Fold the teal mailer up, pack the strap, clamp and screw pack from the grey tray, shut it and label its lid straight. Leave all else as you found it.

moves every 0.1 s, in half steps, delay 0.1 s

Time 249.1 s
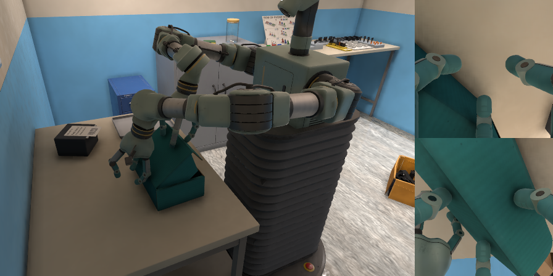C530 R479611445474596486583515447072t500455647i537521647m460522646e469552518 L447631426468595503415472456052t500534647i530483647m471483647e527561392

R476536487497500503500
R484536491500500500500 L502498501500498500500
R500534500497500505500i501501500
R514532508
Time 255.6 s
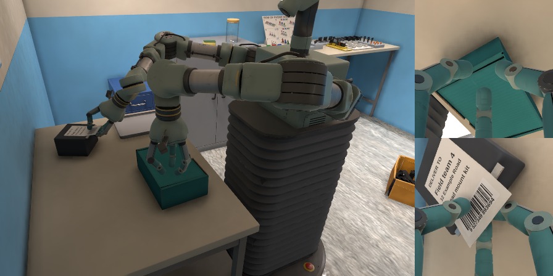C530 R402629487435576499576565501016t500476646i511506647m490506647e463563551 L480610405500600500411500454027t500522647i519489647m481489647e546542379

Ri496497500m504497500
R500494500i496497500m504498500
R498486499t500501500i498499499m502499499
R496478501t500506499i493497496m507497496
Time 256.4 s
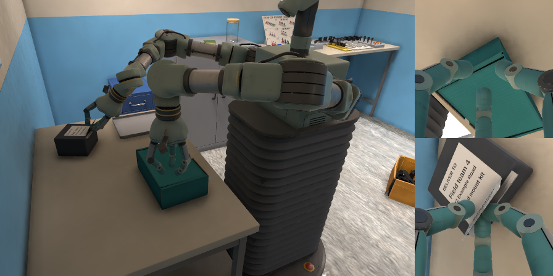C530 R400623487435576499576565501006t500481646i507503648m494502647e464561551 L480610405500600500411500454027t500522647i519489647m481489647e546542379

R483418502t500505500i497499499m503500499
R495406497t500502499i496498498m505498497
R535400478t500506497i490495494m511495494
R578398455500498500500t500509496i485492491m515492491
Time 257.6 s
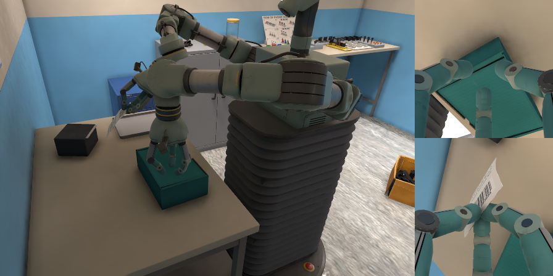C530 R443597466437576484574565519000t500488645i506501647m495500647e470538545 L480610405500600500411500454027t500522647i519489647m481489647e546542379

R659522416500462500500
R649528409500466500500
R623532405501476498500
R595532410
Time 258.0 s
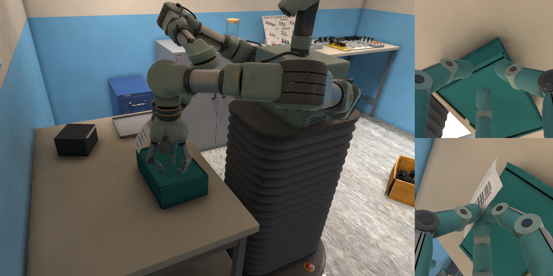C530 R469601452441576472568565534000t500488645i506501647m495500647e472535531 L480610405500600500411500454027t500522647i519489647m481489647e546542379

R558522437
R530510467498498499500
hold
hold
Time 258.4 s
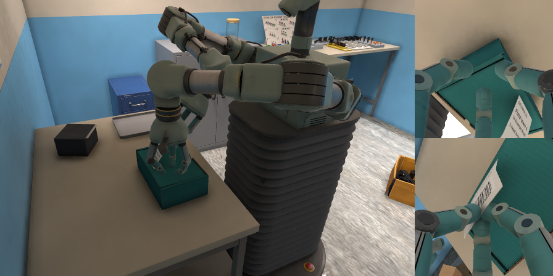C530 R478605442443576470567565536000t500488645i506501647m495500647e475537515 L481610405500600501411500454027t500522647i519489647m481489647e546542379

hold
hold
hold
R505510505500498500500
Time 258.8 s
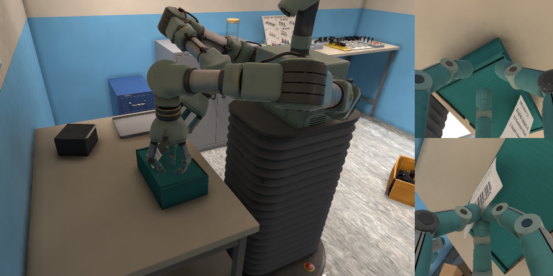C530 R478605442443576469567565536000t500488645i506501647m495500647e475537515 L480610405500600500411500454027t500522647i519489647m481489647e546542379

R506522508500494500500
R508530508
R504528507
R505522505
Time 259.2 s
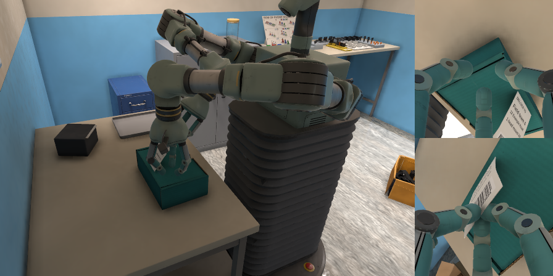C530 R479609442444576468566565538000t500488645i506501647m495500647e474539515 L480610405500600500411500454027t500522647i519489647m481489647e546542379

R507518506 L500498508
R514520508 L488502538
R521526514 L473508576498500499500
R525534515 L463514606
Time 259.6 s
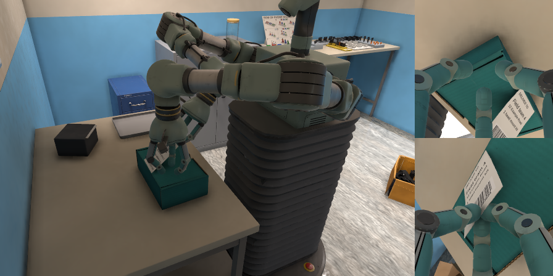C530 R480612443444576468566565538000t500488645i506501647m495500647e474541514 L480610407500600501411500454027t500522647i519489647m481489647e545542379

R524540517 L460520618
R521544514 L462530618500498500500
R518544511 L468542611
R512540507 L476556595
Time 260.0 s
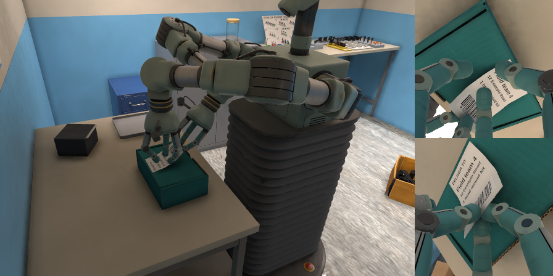C530 R484619445444576468566565538000t500488645i506501647m495500647e474544511 L473614426501600500412500453027t500522647i519489647m481489647e534543389

R507530504 L484566576
R503522503 L493560548
R501512502e498506499 L500546525
L506530510
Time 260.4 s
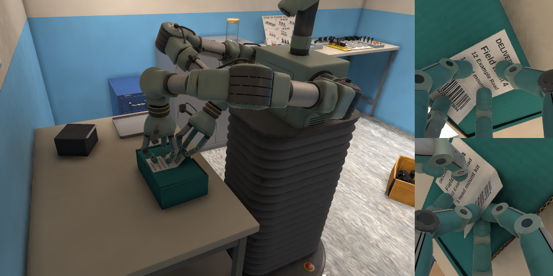C530 R485625446444576468566565538000t500488645i506501647m495500647e473548509 L470624438501600500412500453027t500522647i519489647m481489647e526550397

L507522504
R502498501 L510518503
L510518503
L508518502
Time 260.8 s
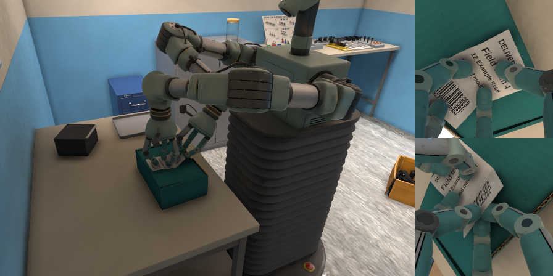C530 R485625446444576468566565538000t500488645i506501647m495500647e473548509 L470626438499600500412499453027t500522646i519489646m481490647e525552397

hold
Lm499499500
Lm499498500
Lt500500501
Li500499501
Rt500496499 Lt500498500i497501499m503502499
Lt500495498i493504497m507505497
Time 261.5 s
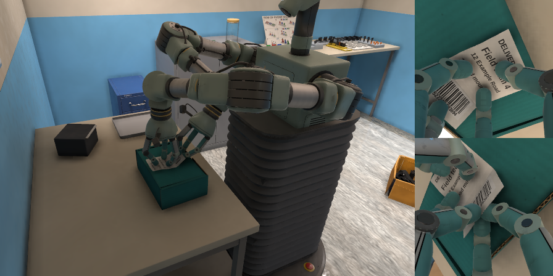C530 R485625446444576468566565538000t500488645i506501647m495500647e473548509 L470626438498600499412498453028t500522646i519489646m481489646e525552397

Rt500496499 Lt500494498i491505496m509506496
Rt500495499 Lm507504497
Rt500495500 Lt500503503i506497503m494496503
Rt500497501 Lm492495504
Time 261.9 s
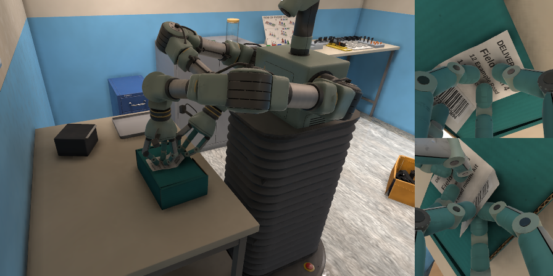C530 R485625446444576468566565538005t500481644i506497646m495496646e473548509 L470627438498600499412498453013t500518644i511493643m489494643e525552397

Rt500500502 Lt500506504i507496503
hold
L508516502t500506503i504497501m496498501
Rt500500501 Lt500506503i503497501m496498501
Rt500499501 Li503498501
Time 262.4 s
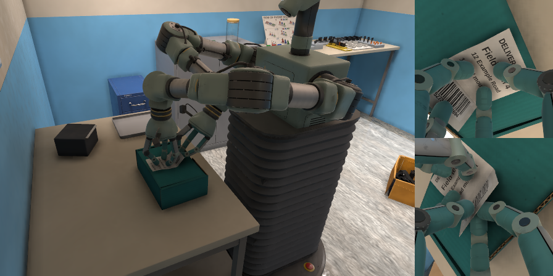C530 R485625446444576468566565538006t500480646i506497646m495496646e473548508 L470626438498600499412498453025t500520646i518490646m482490646e525552397

Lt500507504i503498502m497498502
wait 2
R503498503 Lt500508503m498498501
R505496503
R511494507
R514494508 Lt500508503
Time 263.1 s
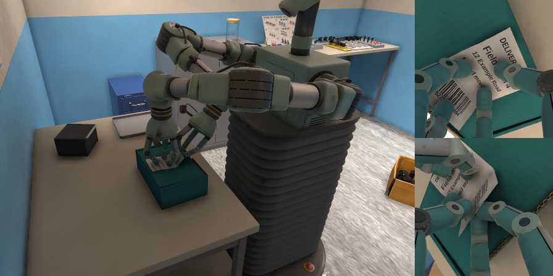C530 R485625446444576468566565538006t500479647i506497646m495496646e473548508 L470626438498600499412498453027t500521647i519489647m481489647e526552397

R518496511
R520496512 Lt500509503i501498501
R516496509
Lm499498501
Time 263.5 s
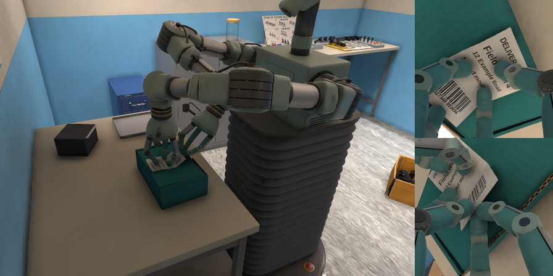C530 R487625447444576468566565538006t500479647i506497646m495496646e474547508 L471626438498600499412498453027t500521647i519489647m480489647e525552397

hold
Lt500509503
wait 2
Lt500510503i501497501m499497501
hold
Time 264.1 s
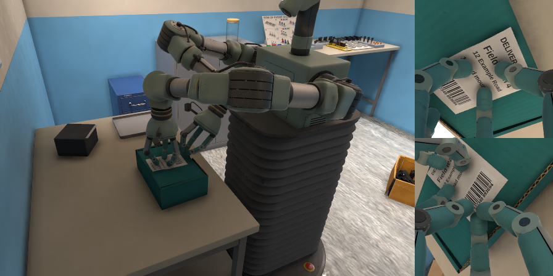C530 R489624448444576468566565538006t500479647i506496646m495496646e475547507 L471626438499600500412499453027t500521646i519489647m481489647e525552397

R500500500
hold
R498500499 Lm499497500
hold
Lt500510503
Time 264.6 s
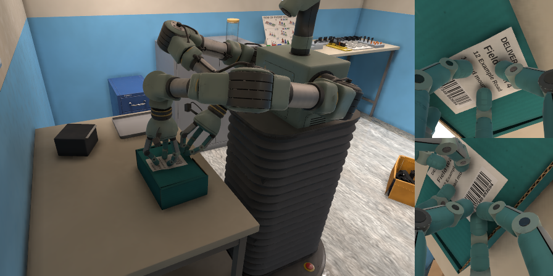C530 R489624448444576468566565538006t500479647i506496646m495496646e474547507 L471626439499600500412499453028t500522646i519489647m481488647e525552397

Lm500498501
Lm500499501
R500496500503502497500 Li501497501
R497492497504506493500
R504490501508506486500 L502508499m500500501
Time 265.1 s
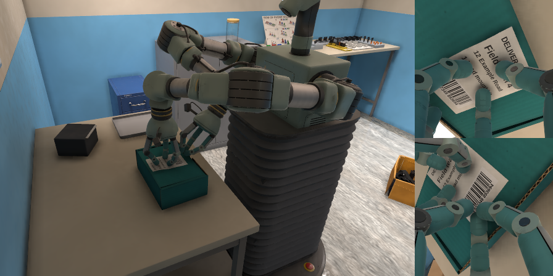C530 R489624448444576468566565538006t500479647i506496646m495496646e474547507 L471626439499600500412499453029t500522646i519489647m480488647e525552397

R520494510510504480500 L502494499i500497501
R538500521513502475500 L493486496
R547506525516500471500 L476484489t500507503
R549516526516500473500 L470492488i500502499m501501499
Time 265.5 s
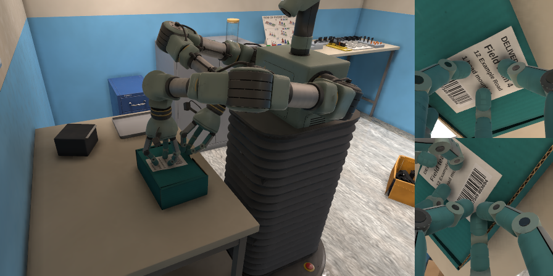C530 R491624449451583474573556539006t500479647i506496646m495496646e473548509 L471626438500600500412500453033t500527648i519487647m480488647e525551397

R547530525512500478500 L478504490t500495499
R537550518508500486500 L493514496t500492497
R520566510 L500516500i500501500
R506566502 L504514501t500495498
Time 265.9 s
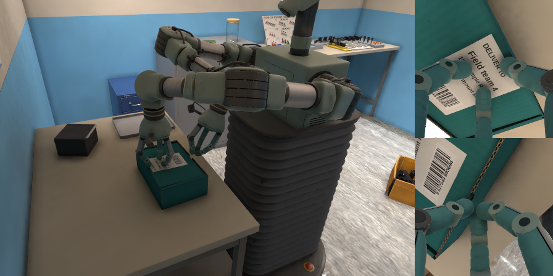C530 R498628453462591480580543543006t500479647i506496646m495496646e472552509 L466626437500600500412500453031t500526648i519488646m481489647e524552399

R498544499 Lt500496499
R498520499
hold
Lt500496499
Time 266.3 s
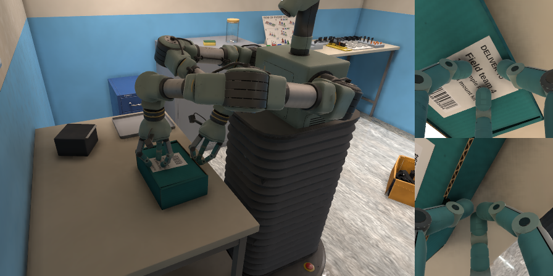C530 R499637453464591481580541543006t500479647i506496646m495496646e471559507 L466626436499600500412499453029t500524647i519488646m481489646e524552399

hold
Rt500505500i499504498m501505498 Lt500495499
R498500499t500501500i514511501m485512501 L508510502m499501500
R494500498 L511510505
Ri510510501m489509501 L522510510t500495500i501502501
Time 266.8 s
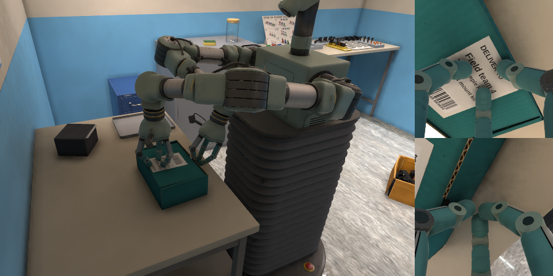C530 R499637453464591481580541543006t500482647i508500645m493500646e471559507 L466626436499600499412499453029t500523647i519488646m481489646e524552399

R496500499m496505500 L535510518t500494499
L548510523m500499500
Rt500497501i500501500 L556512530t500490498i500499500
Ri499500500m500501500 L560514531t500486496
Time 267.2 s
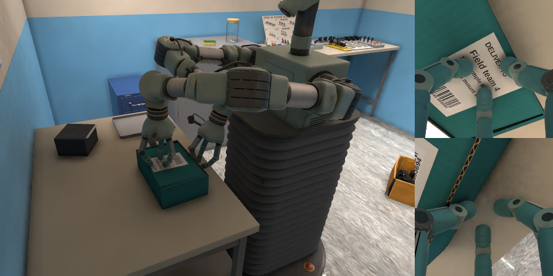C530 R498638453464591481580541543022t500484645i518510646m482509646e471559508 L468626438497600499412497453033t500530649i520490647m481490646e525551397

Rt500492503 L563514534t500481494
Rt500489504 L562516533t500475492
Rt500485505 L560514533t500467491
R495502497t500481507 L552514529t500459488
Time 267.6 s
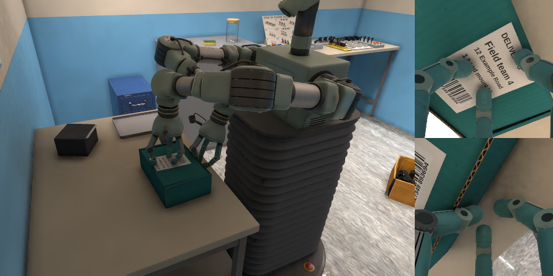C530 R499637454463591481580541543017t500491642i517510646m482510646e471559507 L475626441495600498412495453044t500545651i519489647m481489646e527550395

Rt500477508 Lt500453486
Rt500473510 L536512520t500447482
R488502492t500470510 L533512517t500446480
Rt500466511 Lt500445478
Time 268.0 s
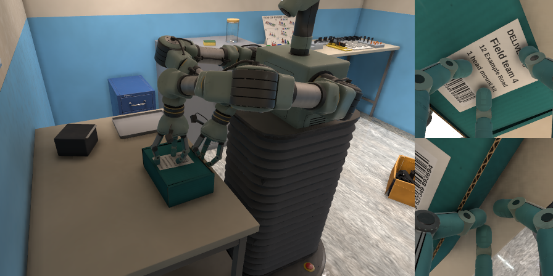C530 R500637454463591480580542543015t500494640i517510646m482510646e471559507 L477626442494600498412494453046t500549651i519489647m481489646e528550394

Rt500463511
Rt500460511
Rt500458511 Li500500499
R486502492t500456510 L524512513
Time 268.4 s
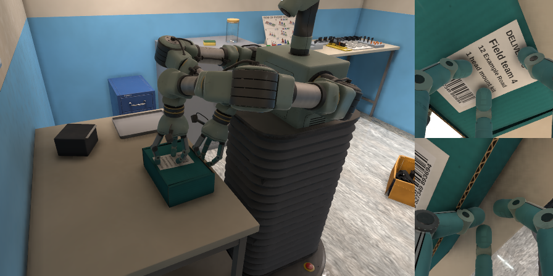C530 R501637454463591480580542544016t500492641i517510646m482510646e472559506 L477626442494600498412494453045t500548651i519489647m481489646e528550394

R491502495t500455509 L509512505
R496502499t500455509 L495510497
R502500501 L488508493t500448479
R502500501 L488504493
